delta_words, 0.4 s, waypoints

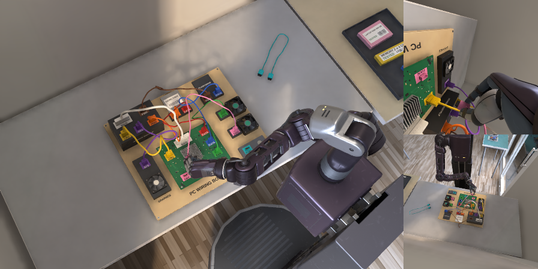R 9 1451 546, -50 47 73, -84 -5 -54, 3, tips 14 27 104, 14 48 106, 6 37 53, -9 36 47, -18 35 43. Base. Camera 1583, 3 92 40, 100 -3 0

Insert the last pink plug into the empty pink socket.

R left 7 down 67 near 22 cw 1 tipright 1 close 3t501521492i503478490r500499501l500500500 B500500500
